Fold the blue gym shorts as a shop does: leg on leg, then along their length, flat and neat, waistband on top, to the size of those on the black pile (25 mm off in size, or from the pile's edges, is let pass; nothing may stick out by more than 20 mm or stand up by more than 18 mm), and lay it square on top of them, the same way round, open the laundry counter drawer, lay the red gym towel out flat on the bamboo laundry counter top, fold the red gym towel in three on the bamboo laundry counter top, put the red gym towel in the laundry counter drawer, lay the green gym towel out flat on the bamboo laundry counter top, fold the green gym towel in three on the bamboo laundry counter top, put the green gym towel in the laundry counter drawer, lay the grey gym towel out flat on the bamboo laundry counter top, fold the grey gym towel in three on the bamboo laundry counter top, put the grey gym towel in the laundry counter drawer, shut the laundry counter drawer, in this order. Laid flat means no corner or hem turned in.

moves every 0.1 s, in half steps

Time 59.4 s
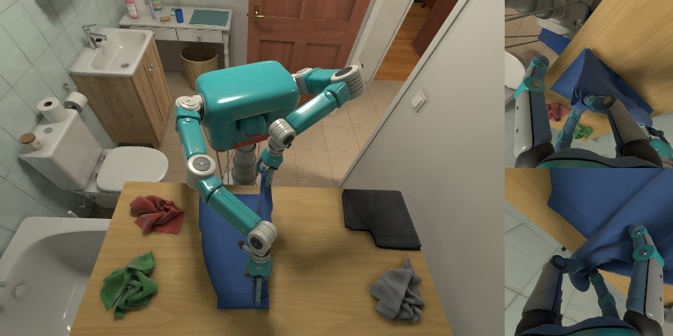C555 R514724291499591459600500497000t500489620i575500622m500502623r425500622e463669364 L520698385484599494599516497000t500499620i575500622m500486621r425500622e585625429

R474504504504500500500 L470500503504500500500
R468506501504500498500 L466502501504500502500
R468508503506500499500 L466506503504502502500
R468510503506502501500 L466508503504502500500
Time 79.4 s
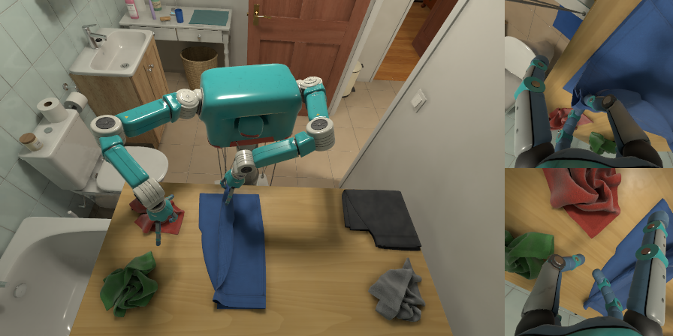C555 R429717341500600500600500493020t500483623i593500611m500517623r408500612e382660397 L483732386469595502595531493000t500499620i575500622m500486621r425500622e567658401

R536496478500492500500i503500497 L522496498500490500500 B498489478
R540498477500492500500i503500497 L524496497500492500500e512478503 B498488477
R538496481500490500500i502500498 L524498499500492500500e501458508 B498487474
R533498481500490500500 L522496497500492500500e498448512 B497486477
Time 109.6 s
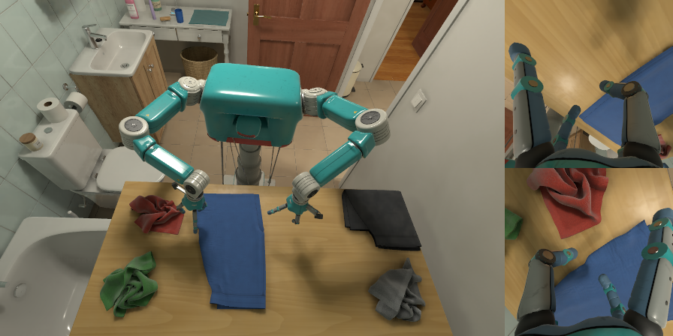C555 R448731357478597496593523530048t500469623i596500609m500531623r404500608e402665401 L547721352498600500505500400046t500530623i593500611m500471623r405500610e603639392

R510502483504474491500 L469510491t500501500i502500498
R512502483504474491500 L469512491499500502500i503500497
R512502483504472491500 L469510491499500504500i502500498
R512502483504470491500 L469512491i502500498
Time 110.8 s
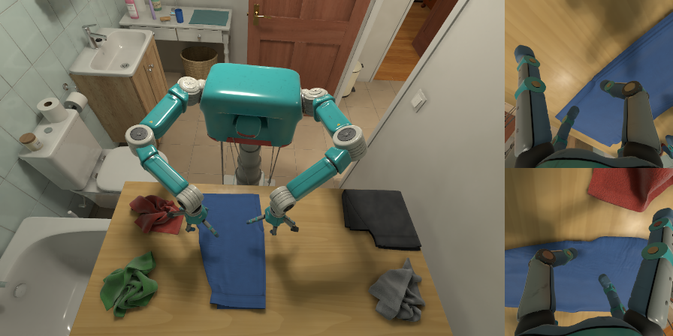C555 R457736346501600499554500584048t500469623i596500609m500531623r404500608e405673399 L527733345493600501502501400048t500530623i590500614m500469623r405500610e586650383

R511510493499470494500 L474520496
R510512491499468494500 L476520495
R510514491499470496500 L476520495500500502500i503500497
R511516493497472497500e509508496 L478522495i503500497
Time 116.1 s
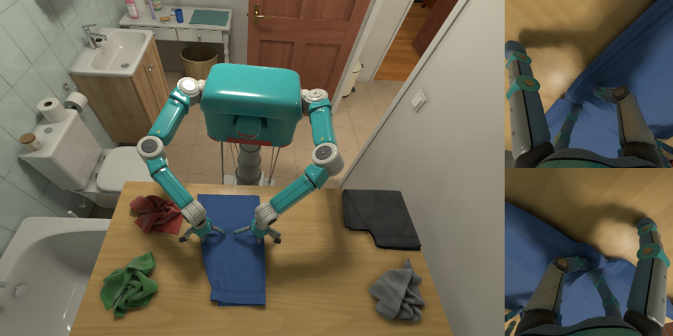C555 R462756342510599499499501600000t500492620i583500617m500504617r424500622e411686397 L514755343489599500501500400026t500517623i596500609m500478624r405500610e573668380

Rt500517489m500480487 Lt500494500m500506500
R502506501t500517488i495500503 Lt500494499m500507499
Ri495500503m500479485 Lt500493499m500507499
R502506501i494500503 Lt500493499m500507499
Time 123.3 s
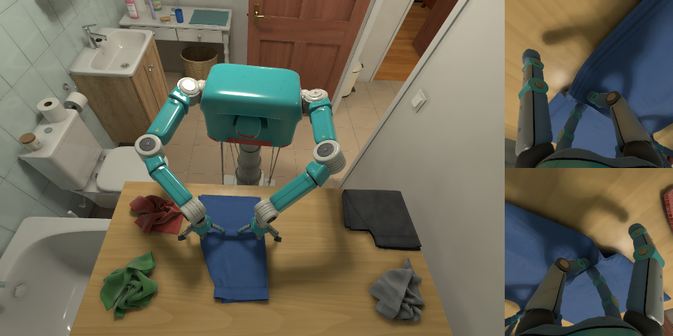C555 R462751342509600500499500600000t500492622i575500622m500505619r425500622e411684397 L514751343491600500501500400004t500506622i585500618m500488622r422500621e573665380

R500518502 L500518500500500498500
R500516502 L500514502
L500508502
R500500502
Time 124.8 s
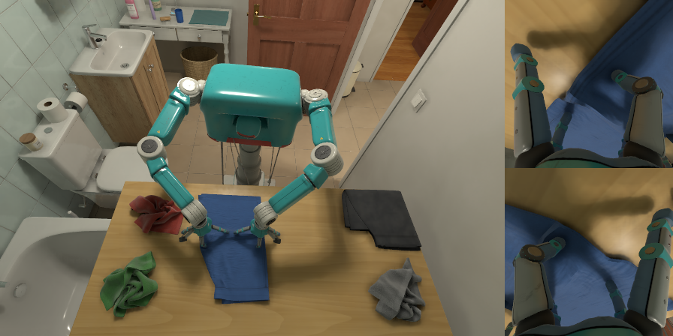C555 R462754342508600500499500600091t500447622i596500609m500550623r407500612e412686397 L515755342492600500501500400086t500550623i592500612m500451623r405500610e572668380

Rt500498500
R500498502t500504501m500501500
R500500502t500512501i499500501m500487501 L499498502
Rt500520499i497500503m500473498r501500500 L499500502
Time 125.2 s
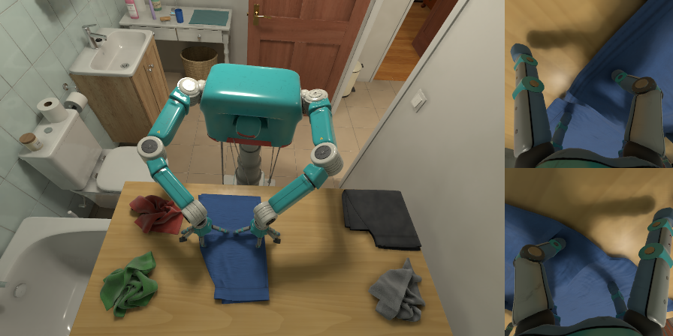C555 R462755342508600500499500600085t500452623i596500608m500550623r406500611e412686397 L514755342492600500501500400086t500550623i592500612m500451623r404500608e572668380

R500500502t500526496i494500505m500462493r503500503
R500502500t500521495i493500505r505500504
Rt500516496i494500505m500480494r505500504
R500500502t500508500i495500504m500494500r505500504 L500498502
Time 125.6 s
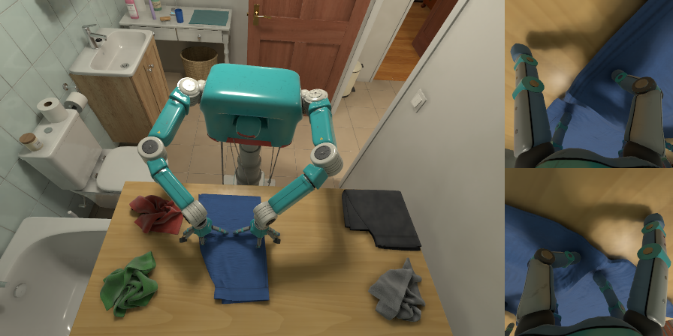C555 R462756342508600500499500600026t500477618i590500614m500517616r411500615e412687397 L514755342492600500501500400086t500550623i592500612m500451623r404500608e572668380

Rt500503502i494500504m500501503
R500500502t500500503m500505504r503500502
R500500502i498500501m500504503r501500500 L500498502
R500502502i499500501r499500499 L500500502
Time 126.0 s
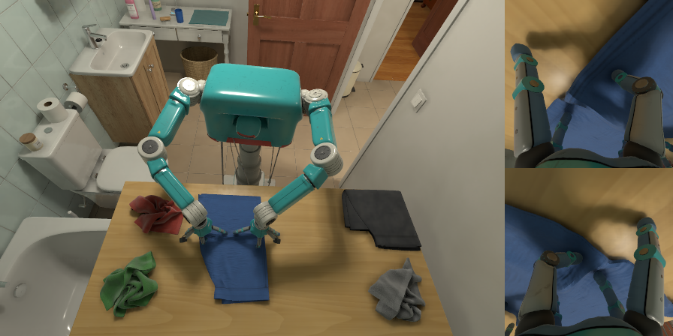C555 R462756342508600500499500600027t500479621i584500617m500519620r415500617e412687397 L514755342492600500501500400086t500550623i592500612m500451623r404500608e572668380

Rt500500501i499500500m500502502
Ri501500499m500503502r500500499
R501500504t500498502i504500497r498500499 Lt500499500
Ri506500496m500504502r497500498
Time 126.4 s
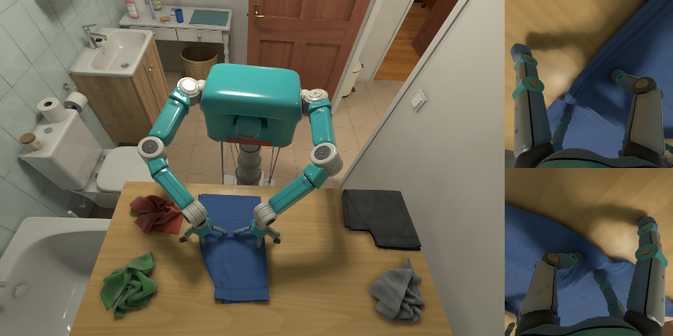C555 R462755342508600500499501600027t500479621i586500616m500520621r413500616e412687397 L514755342492600500501500400086t500550623i592500612m500451623r404500608e572668380

Ri505500496r496500497
Ri504500497r495500496
Ri504500497 L500500500
R499500502r494500495
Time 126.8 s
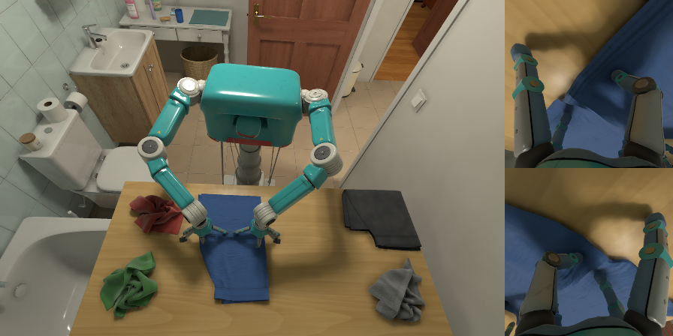C555 R462755342508600499499501600028t500479622i591500613m500520621r409500613e412687397 L514755342492600500501500400086t500550623i592500612m500450623r404500608e572668380

L500498502m500499501
Ri502500499r497500497
hold
Rr496500497
L500500502
Ri501500499
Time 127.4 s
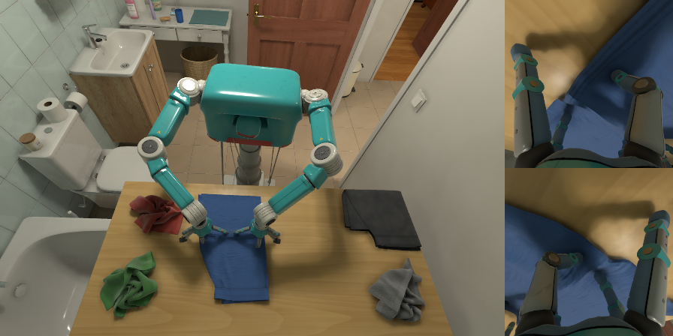C555 R462755342509600500499500600028t500479622i594500611m500521621r407500612e412687397 L514755342492600500501500400086t500550623i592500612m500450624r404500608e572668380

hold
L500498502
Lm500500499
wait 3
R501498504502502500500t500498501r499500499 L500496500500498500500t500496500m500505500
R501496504502504500500t500494502m500507502 L500494500500496500500t500490500m500506500
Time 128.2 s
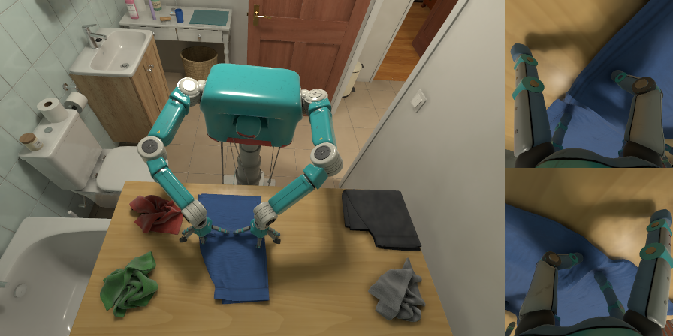C555 R462755342509600500500500600029t500479622i595500610m500521621r406500611e412686397 L514755342492600500501500400085t500549623i592500612m500451623r404500608e572668380

R500494502500504500500t500487501i501500499m500514502r498500498 L498490500500496500500
R499492502500504500500t500483501i502500498m500517502r497500497 L499490502500496502500t500496500m500505500
R499490502500504500500t500485500m500516501 L499490502500496502500t500497500m500505500
R500490502500506500500t500488500i501500499m500513500 L500492500500494500500t500495499m500508499
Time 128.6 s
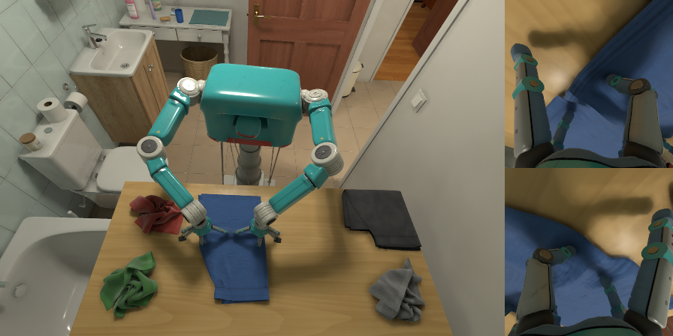C555 R462754342509600500503500600059t500463623i596500609m500535624r406500611e411686397 L514754342491600501504501400071t500541623i592500612m500457623r404500608e572667380

R500492502500506500500t500496500m500507500 L500492500500494500500t500485497i502500499m500521496r503500502
R500496502500506500500m500502500 L499494502500494500500t500476493i499500501m500532490r506500505
R500496502500506500500t500502500m500497500 L499496502500494500500t500504501i503500497m500496501r499500499
R500498502500504500500t500509498i498500502m500486497r499500499 L499498502500496500500i504500497
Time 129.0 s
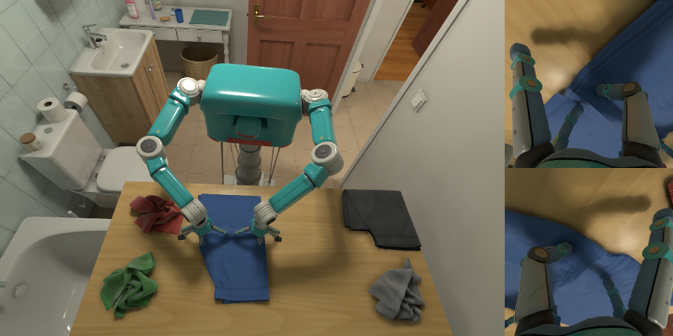C555 R462754342509600500508499600068t500459623i596500608m500541623r406500611e411686397 L514753342491600500509501400031t500524619i593500612m500480618r407500611e572667380

R500498502500504500500t500517496i495500504m500475493r502500501 L500498502500496500500i503500497r497500497
R500498502500504500500t500516496m500477493r504500504 L500498502500496500500i503500497
R502498501500504500500t500493502i502500499m500510502r497500497 L500498502500496500500
R502498501500504500500t500487503r496500497 L499498502500496500500
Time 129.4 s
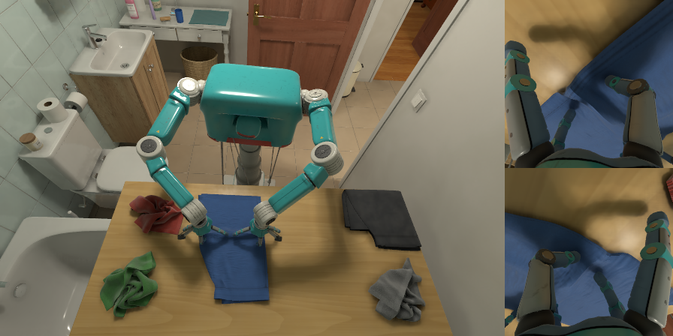C555 R462754342509600500511499599034t500473620i592500612m500521619r410500614e411686397 L514753342491600500512501401065t500539623i595500609m500461623r404500609e572667380

R500498502r494500495
hold
Rm500503500r498500498
hold
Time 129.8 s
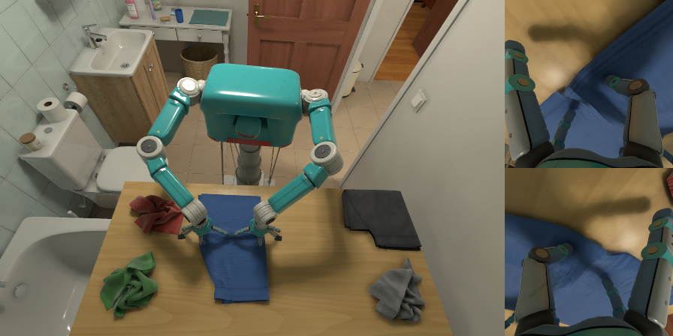C555 R462754342509600500512499599065t500460623i596500609m500539623r404500609e411686397 L514754342491600500513501401066t500540623i596500608m500460623r404500608e572667380

R500500502 L500500502
R502506501r498500498 L499506502
R502510501 L499508502
R500508502 L500508502
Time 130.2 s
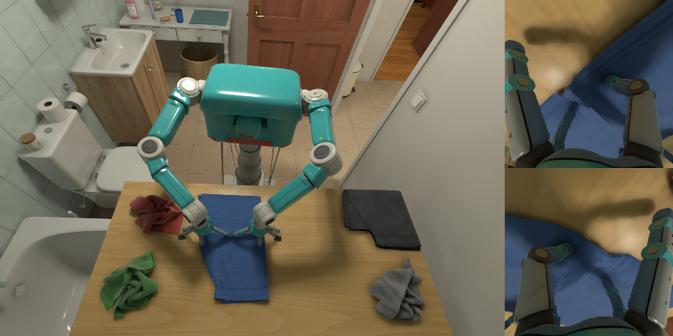C555 R463755342509600500512499599066t500461623i596500609m500540623r406500610e412687397 L514755342491600500513501401066t500540623i596500608m500460623r404500608e571668380

R500510502 L500508500
L498510500
R500510502m500500501 L499512502
L499510502
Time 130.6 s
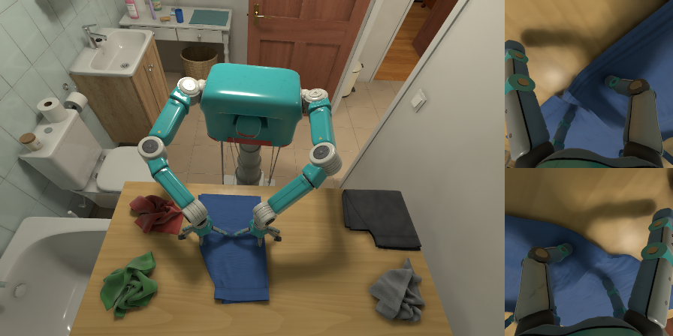C555 R463755342509600499512500599066t500461623i596500609m500540622r405500610e412687397 L513756342491600499513500401066t500539623i596500608m500460622r404500608e571669380

R502512501 Lm500501501
Lt500501500
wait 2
Rt500504500m500496501r498500498 Lt500496501m500505501
hold
R500510502t500505500
Rt500505500m500495500 L500510502t500495500m500505500
Lt500494500m500505500
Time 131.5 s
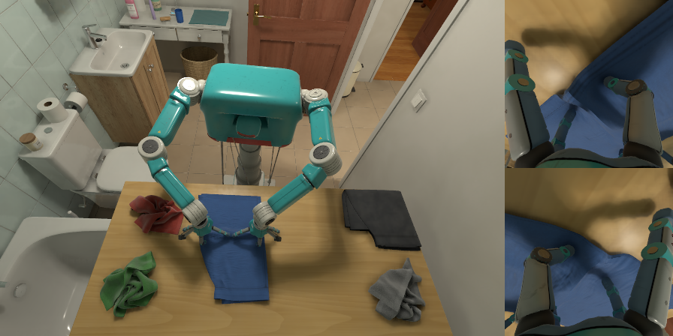C555 R463755342509600499511499599060t500464623i596500609m500538623r405500610e412687397 L513756342491600499513501401062t500537623i596500608m500462623r404500608e571668380

R500512502t500505500
L500508502t500494500m500505500
Rt500505500m500496501 Lt500494500m500505500
L501510504t500494500m500505500
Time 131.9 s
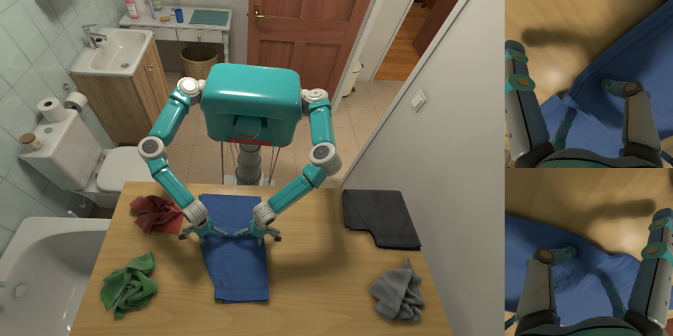C555 R463755342509600499511500599056t500467623i596500609m500537622r405500610e412687397 L513755342491600499513500401055t500532624i596500608m500464623r404500608e571668380

Rt500504500m500501501 L501510504t500494500m500501500
Rt500505500 Lt500497499m500504499
Lt500483493i497500503m500525492r501500502
Rt500505500 Lt500471485i495500504m500541479r503500503
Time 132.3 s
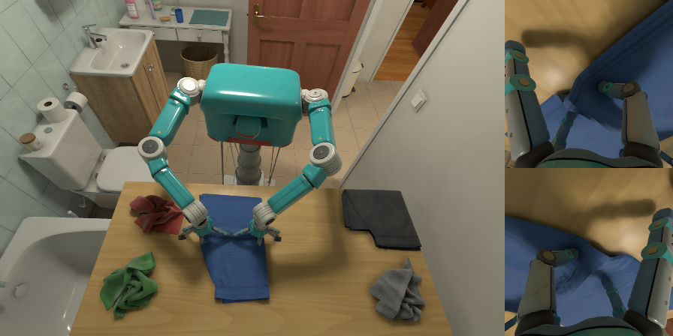C555 R463755342509600499512500599053t500471623i596500609m500538623r405500610e412687397 L513756342491600499513501401035t500523621i595500609m500474620r404500609e571668380

Rt500505500 Lt500467480i495500504m500545471r505500504
L500504502t500476485i495500504m500531478r505500504
R499510504t500504500 L500504502t500483491i495500504m500521487r505500504
Rt500504500 L498504500i495500504r505500504
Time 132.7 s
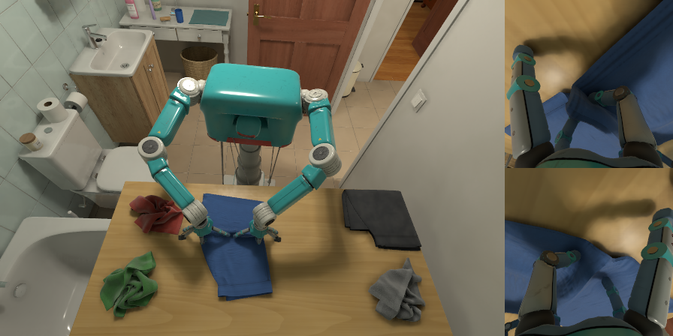C555 R463755342509600499512500599050t500475623i596500609m500538623r405500610e412687397 L513757342491600500513501401004t500508616i590500614m500491614r409500613e571669380

R499512504t500504500 L499506502t500482489i494500504m500523485r505500504
Rt500504500 L499510502t500480487i494500504m500526482r506500504
Rt500504500 Lt500478485i494500504m500527480r506500504
Rt500505500 L499510504t500477484i494500504m500528479r506500504
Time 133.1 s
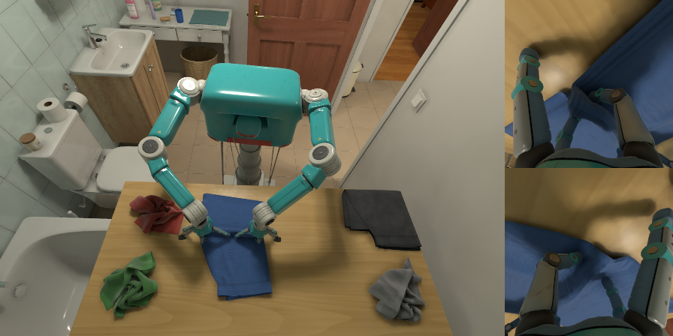C555 R463755342509600499512500599046t500479623i596500609m500538623r405500610e412687397 L513756342491600499513500401003t500508618i586500617m500491615r416500617e570669380

Lt500476483m500529478r506500503
Rt500505500 L499510504t500475482m500530476
R499514504t500505500 Lm500531475
Lt500474480r504500502
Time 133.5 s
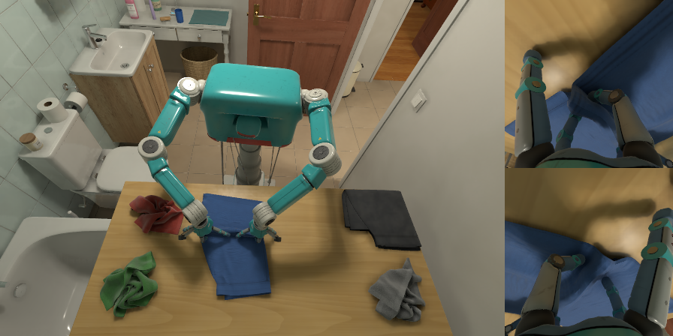C555 R463755342509600499512500599041t500484623i596500609m500538623r405500610e412687397 L513756342491600499513500401003t500508620i583500618m500491617r421500620e571669380

R499512504m500498500 L499512504i498500501m500532473r504500502
Rt500513493i497500502m500477494r501500500 L499510504
Rt500524483i495500504m500460482r503500502 Lt500474478i498500501
Rt500529476i495500504m500454472r505500504 Lt500474477i497500501
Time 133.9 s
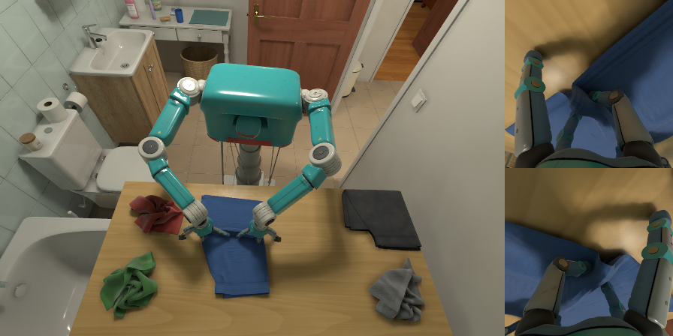C555 R463757343509600500511499599004t500498615i593500611m500516616r409500613e412687397 L513756342491600499513500401003t500507621i582500619m500491617r424500622e571669380

R500506500t500522483i495500504m500467478r505500504
R500504500t500518487i495500504m500473483r504500503 L501508506i497500502
R500506500t500518487i495500504 Li495500503
R500508502t500519485i494500504m500471481r502500501
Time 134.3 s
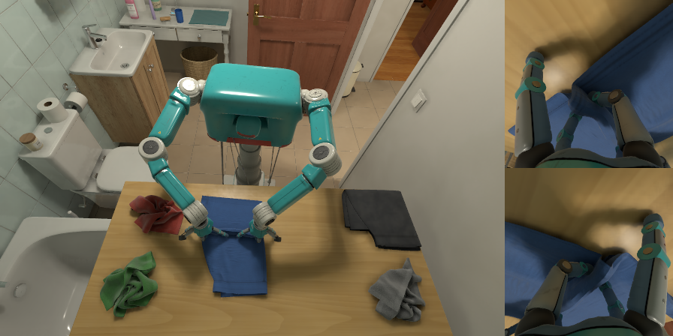C555 R463757342509600499512500599003t500500617i589500614m500516617r414500617e412688397 L513756342491600499513500401003t500507620i581500620m500491617r424500622e571669380

R500510502t500521484m500470479 L499510504i498500501
R500512502t500522482i494500504m500469478r501500501
Rt500523481i494500504m500468477r504500502
Rm500467476
R501512504t500523480i494500503r503500502 L501512504i497500501
Ri494500503m500466475r504500502
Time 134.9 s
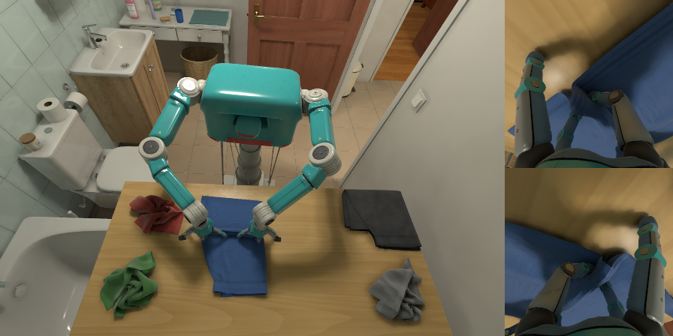C555 R463756342508600499512500599002t500502618i585500617m500518618r418500619e412688397 L513756342491600499513500401003t500507620i581500619m500491617r424500622e570669380

Ri494500503 L501510504
R501512506t500522479i494500503m500465474r502500501 Li495500502
Rr502500501
Ri494500503r502500501
R501512504 Li496500502
hold
hold
R501510504r502500501
hold
R501512504
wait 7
R501502504500498500500 L499500504
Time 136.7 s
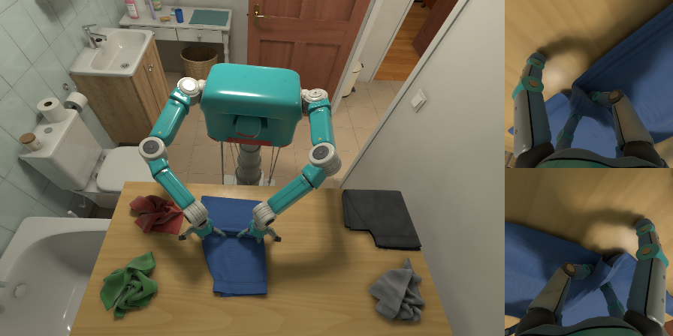C555 R463756342508600499512500599002t500503618i582500618m500518619r422500621e413687397 L513756342491600499513501401003t500507620i579500620m500491617r424500622e570669380

R501490506498498500500 L501490504498502500500
R499480504496498499500m500465473 L501478504
R499468504496496499500i496500502 L499468504496504499500
R500462502496496501500i497500502 L499462504496504499500
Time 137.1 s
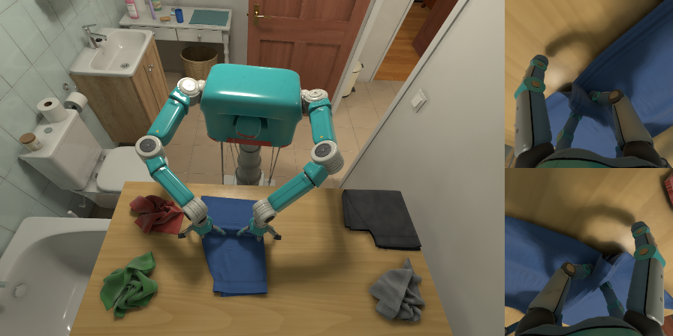C555 R463752343508600497509502600003t500502619i577500621m500518619r423500621e410685398 L513751343492600497510498401003t500508621i576500622m500491618r424500622e572665380

R500464502496496501500 L500462502496502499500m500532472
R500466502496496501500 L502466501496502499500
R499466502496496501500 L500466502496504499500
R500468502496498501500t500523478 L501470504
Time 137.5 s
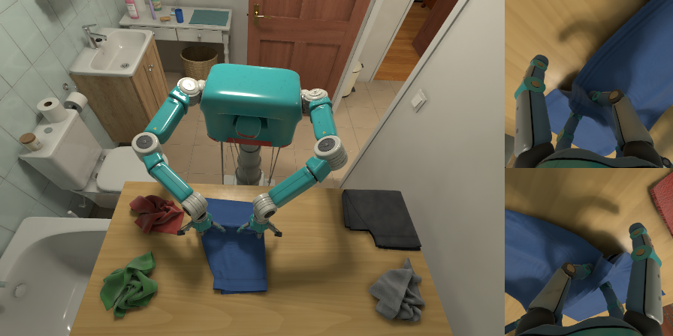C555 R463745343507600495507505600003t500502619i576500622m500518619r423500622e409682398 L514744342493600495508495400003t500508621i576500622m500491618r424500622e573660380

R500474502496498501500 L500474502498502500500
R500484502 L500484502
hold
hold
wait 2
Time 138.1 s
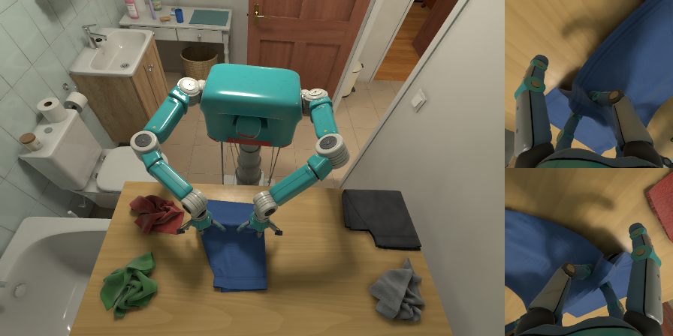C555 R463742342507600493506506600003t500502619i576500622m500518619r423500622e408680398 L514742343492600494508495400003t500508621i576500622m500491618r424500622e574658381

R499482502498500500500 L500482502498502499500
R499466502494498501500 L500466502493502498500
R499454502492498502500 L500456502491502498500
R499452502492498502500 L500454502491502498500
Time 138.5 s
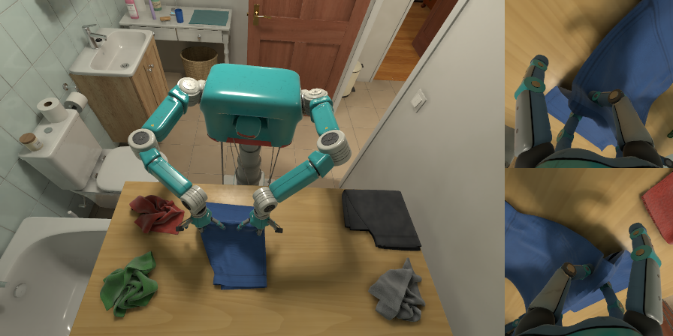C555 R462737342506599490505510599003t500502619i576500622m500518619r423500622e406677398 L514737342494599490507491401003t500508621i576500622m500491618r424500622e574653382

R500448502490498502500e492466502 L500448500491502498500
R500444502490498502500 L500446500491502496500
R499442502491498504500 L500442502489502497500
R499440502489498505500 L500440502489502497500
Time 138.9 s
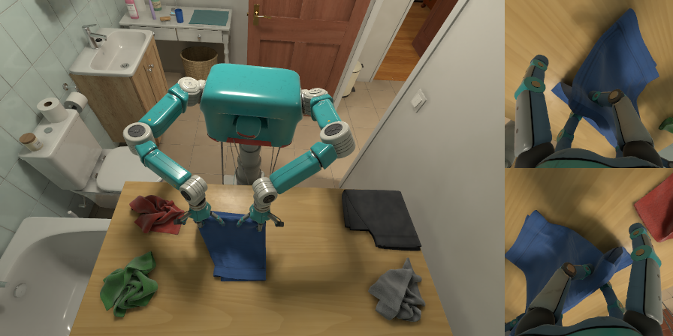C555 R462726342504598483503517599002t500502619i576500622m500518619r423500622e404670399 L514725342495598483505483402003t500508621i576500622m500492617r424500622e575645384

R500436500486498503500 L502438500487502499500t500473477
R500438500486500501500 L502438500485502497500
R499438502484500502500m500465472 L500438500485502497500
R498436500484500502500 L500436500483500498500
